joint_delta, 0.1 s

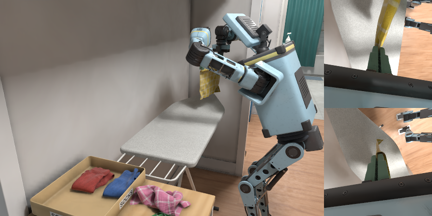R joints 149 33 -92 106 -57 98 -11, 408 -121 1171, -1 1 -100, -100 8 1, 2. L joints 141 31 -83 101 116 -104 -20, 431 117 1171, 1 0 -100, -100 8 -1, 2. Torso joints 422. Base. Camera -264 1605 1466, 53 -79 -33, -83 -55 -1

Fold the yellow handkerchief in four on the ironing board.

R500500500500500501500503 L500500500500500499500501 B500500500
